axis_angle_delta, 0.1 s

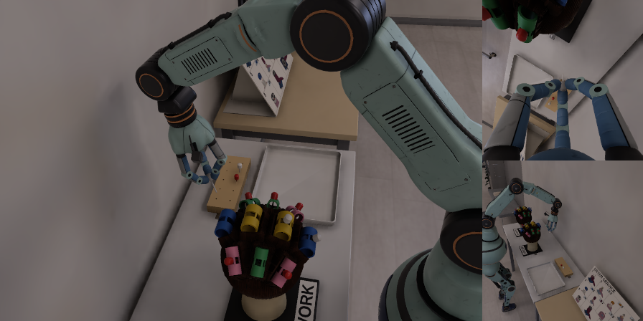R 480 -150 239, -23 -3 -97, 97 -3 -23, 7, tips 0 -11 145, 11 6 146, -9 5 145. Base. Camera 223 491 867, 21 -73 -65, -97 -23 -5

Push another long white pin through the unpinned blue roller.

position: -0.7 4.6 2.4; rotation: 0.22 0.97 -0.11 4.7; gripper: 0.6; thumb: 0.0 1.7 -1.0; index: -2.3 -1.4 -1.7; middle: 2.2 -1.2 -1.5
base: 0.0 0.0 0.0
